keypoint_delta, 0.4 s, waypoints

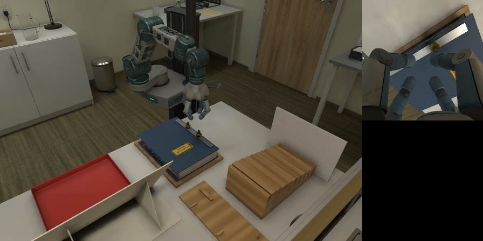R 58 669 963, 0 100 0, -64 0 -77, 41, tips 0 -30 158, 30 0 158, 0 30 158, -30 0 158. Base. Camera 1597, 0 59 81, 100 1 0

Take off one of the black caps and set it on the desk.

R472544528488500487511501514t500511497i485500495m500485495r515500495 B500500500
